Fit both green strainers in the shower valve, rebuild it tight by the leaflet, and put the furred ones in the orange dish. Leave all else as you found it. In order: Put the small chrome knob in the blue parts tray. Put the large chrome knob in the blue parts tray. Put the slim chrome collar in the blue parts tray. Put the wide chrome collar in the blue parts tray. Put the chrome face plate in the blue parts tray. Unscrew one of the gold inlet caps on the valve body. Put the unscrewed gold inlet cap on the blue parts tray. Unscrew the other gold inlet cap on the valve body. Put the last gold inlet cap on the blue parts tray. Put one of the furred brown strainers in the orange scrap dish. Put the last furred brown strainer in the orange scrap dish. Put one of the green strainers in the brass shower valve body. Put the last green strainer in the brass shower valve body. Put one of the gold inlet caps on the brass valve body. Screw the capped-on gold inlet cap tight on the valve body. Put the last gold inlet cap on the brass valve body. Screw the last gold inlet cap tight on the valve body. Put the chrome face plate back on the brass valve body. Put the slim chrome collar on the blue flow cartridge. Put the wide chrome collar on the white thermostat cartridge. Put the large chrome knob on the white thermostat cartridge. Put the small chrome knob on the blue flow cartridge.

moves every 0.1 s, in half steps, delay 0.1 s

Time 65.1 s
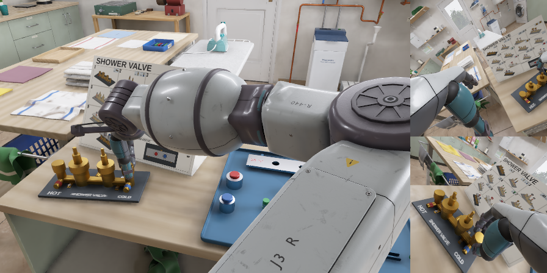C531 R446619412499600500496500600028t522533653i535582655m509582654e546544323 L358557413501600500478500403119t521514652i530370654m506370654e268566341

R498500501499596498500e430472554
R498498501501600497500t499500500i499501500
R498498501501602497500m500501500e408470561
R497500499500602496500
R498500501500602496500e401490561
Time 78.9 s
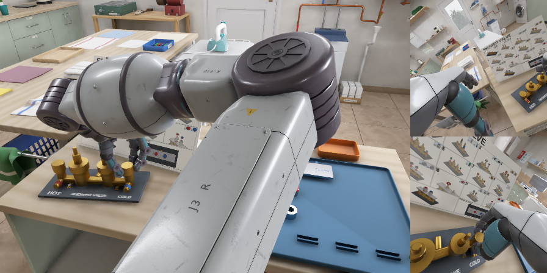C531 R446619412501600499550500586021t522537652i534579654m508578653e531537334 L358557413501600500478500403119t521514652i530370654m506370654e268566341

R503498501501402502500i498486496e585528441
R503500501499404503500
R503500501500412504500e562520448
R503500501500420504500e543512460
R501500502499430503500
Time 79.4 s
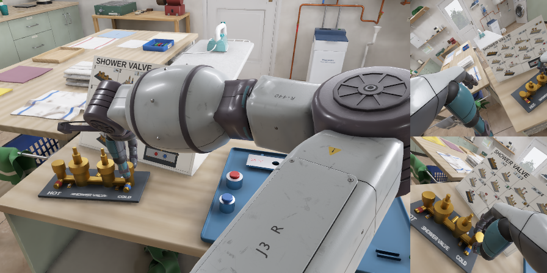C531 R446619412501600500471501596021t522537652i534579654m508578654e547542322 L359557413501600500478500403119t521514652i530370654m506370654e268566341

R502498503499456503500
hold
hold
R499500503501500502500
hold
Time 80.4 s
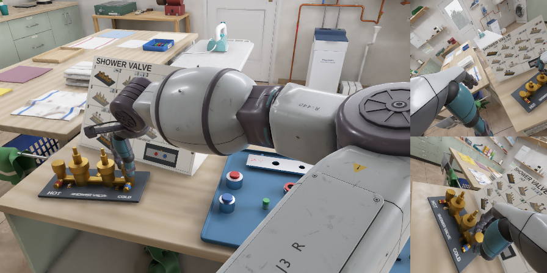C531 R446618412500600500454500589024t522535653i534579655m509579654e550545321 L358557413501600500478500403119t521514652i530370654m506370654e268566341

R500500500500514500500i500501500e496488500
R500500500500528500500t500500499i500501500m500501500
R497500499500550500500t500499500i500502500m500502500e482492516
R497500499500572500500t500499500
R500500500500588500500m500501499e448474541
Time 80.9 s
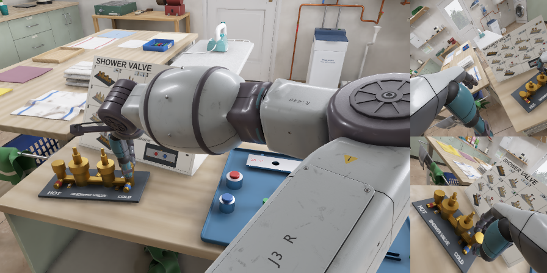C531 R446619412499600500488500599028t522533653i534582655m509582654e546543324 L358557413501600500478500403119t521514652i530370654m506370654e268566341

R498498501499596498500
R497498499501600497500i500501500m500501500e415466559
R496500500501602497500
R498500501500602496500m500500501e404480561
R498500501498602497500
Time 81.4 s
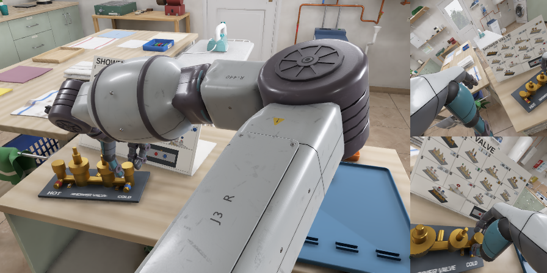C531 R446618412498600500576501565030t521533653i534583655m509582654e526537337 L358557413501600500478500403119t521514652i530370654m506370654e268566341

R497500499498576497500e427494542
R497500499498536497500
Rm500501500
hold
R502500499499500498500t500499501i500499500
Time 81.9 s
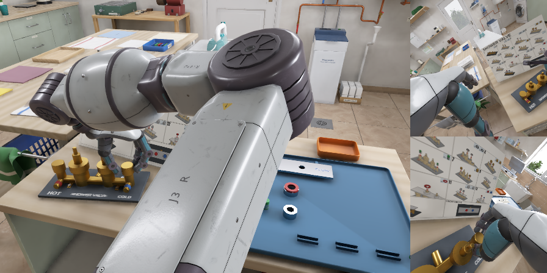C531 R446618412500600500590500544030t522533653i534583655m509583654e517536342 L359557413501600500478500403119t521514652i530370654m506370654e268566341

Rt500502501i500495500m501496501
Rt500504500i500494500m501496500
R500502500500496500500t500506500i500494500m500495500
R500500500500494500500t500501500i499499500m500494500
R500500500500484500500t501507498i499495498m500496498
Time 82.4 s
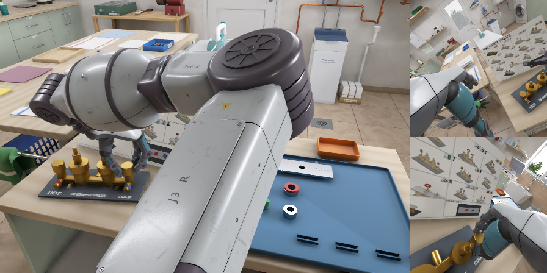C531 R446618412500600500588500547025t521534654i534579655m509578655e517536342 L358557413501600500478500403119t521514652i530370654m506370654e268566341

R499502498500472500500t502518495i498490497m499493497
R499502498500450500500t502527492i498486496m499490495
R500500500500424500500t501521494i498489497m499492497e567504460
R502500499501406502500t502522493i498487496m500490496e583504444
R502500499499402503500t503525492i498486495m500489495
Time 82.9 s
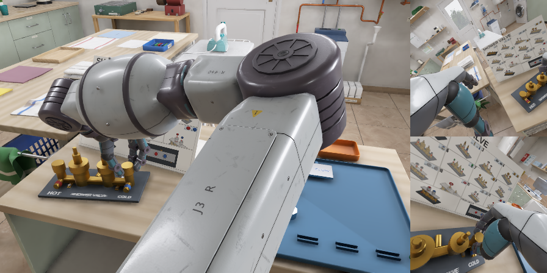C531 R446618412501600500545500589021t521536653i534579655m509578654e530537335 L358557413501600500478500403119t521514652i530370654m506370654e268566341

R502500499499402503500t503528490i498484494m500487494e587526439
R503500501499404503500i498484495
R502500499499410503500e563524450
R502500499500418504500i497485495e545514459
R500500500500426504500
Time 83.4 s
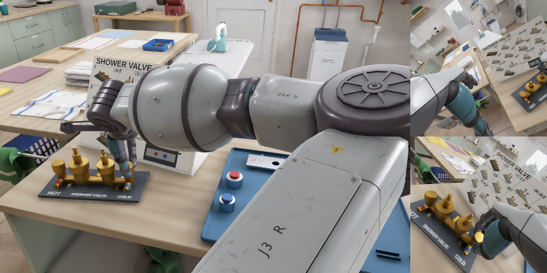C531 R446618412502600500473501596021t522537653i535578655m509578654e547542322 L358557413501600500478500403119t521514652i530370654m506370654e268566341

R501500502499452503500
R501500502499480503500
hold
hold
R500500500t502524493i498487496m499489496
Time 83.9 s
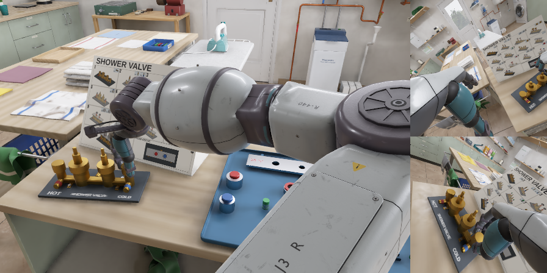C531 R446618412500600500453500588021t522537653i534578655m509578654e550545320 L358557413501600500478500403119t521514652i530370654m506370654e268566341

R500500500500502500500t501510498i499495499m500495499
R500500500500504500500t500499500i500501500m501500500
R500500500500506500500m500501500
R500500500500514500500i500501500
R499500498500526500500t500500499i500501500m500501500
R499500498500550500500t500499500i500502500m500502500
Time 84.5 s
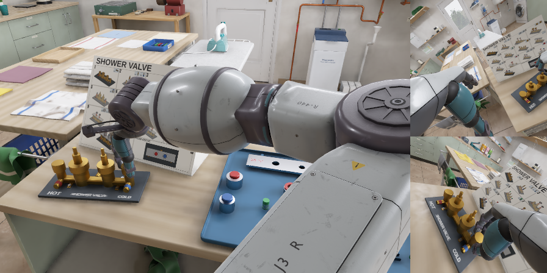C531 R446618412500600500461500592026t521534653i535580655m509580655e549544321 L358557413501600500478500403119t521514652i530370654m506370654e268566341

R499500498499572498500t501497500i500503500m500503499
R497500499499588498500
R496500500501596497500t500499500e430472554
R498500501501600497500i499501499e416466558
R498498501501602497500
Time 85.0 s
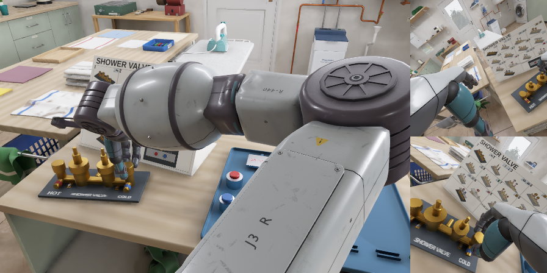C531 R446618412499600499531501595031t522532653i535583655m510583654e535538331 L358557413501600500478500403119t521514652i530370654m506370654e268566341

R498500501501602497500t500501500i499500500m500500501e406482560
R498500501500602496500
R497498499500576496500
R497500499498536497500
hold
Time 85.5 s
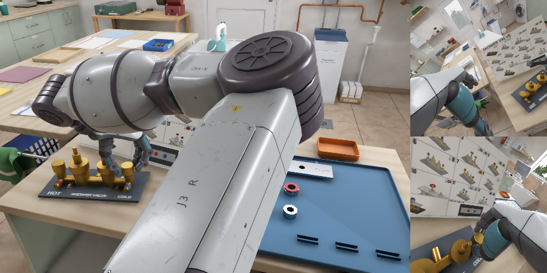C531 R446618412499600501589500545030t522532653i533584655m510583655e518537342 L358557413501600499478500403119t521514652i530370654m506370654e268566341

hold
Ri500499500m499499500
Rt500503500i500496500m499495500
R498500501499498498500t500504500i500495500m500494500
R500500500500496500500t500504500i500494500m500494500
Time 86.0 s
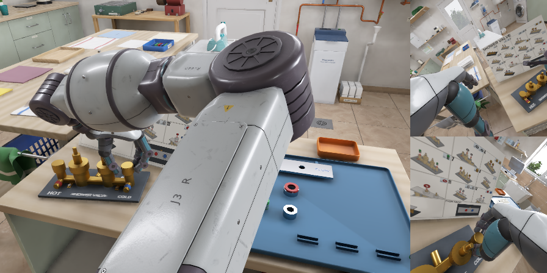C531 R446618412500600500590500544027t522534653i534581655m509580655e517537343 L358557413501600500478500403119t521514652i530370654m506370654e268566341

R500500500500492500500t500501500i500499500m500499500e506492494
R500500500500480500500t501511497i499495498m500495497e512492490
R499500498500464500500t502522493i498490496m499491495
R500500500500438500500t502529490i498486495m499487494e555500467
R501500502500416500500t502527491
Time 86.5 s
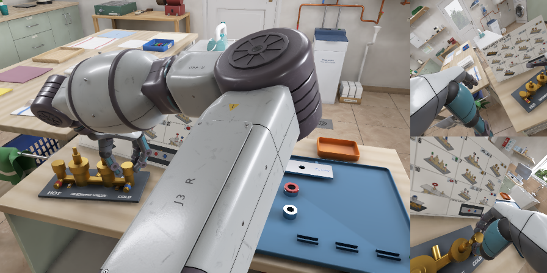C531 R446618412501600500579500561022t522537653i533580654m509578654e523536339 L358557413501600500478500403119t521514652i530370654m506370654e268566341

R502498499501404502500i498485496m500487495e589514443
R502500499499402503500i498486496e587518439
R503500501499402503500
R501500502499406503500e575536447
R503500501500414504500e555516453
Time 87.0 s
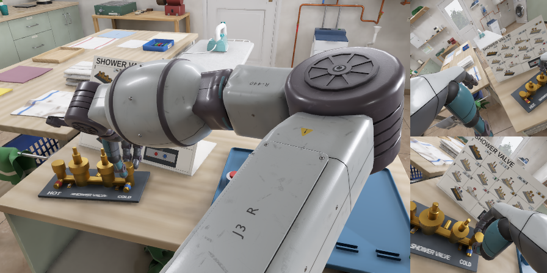C531 R446618412502600499505501600021t522537653i534579655m509578654e543541326 L358557413501600500478500403119t521514652i530370654m506370654e268566341

R502500499500422504500
R500500500499434503500e528518477
R501500502499462503500
hold
hold
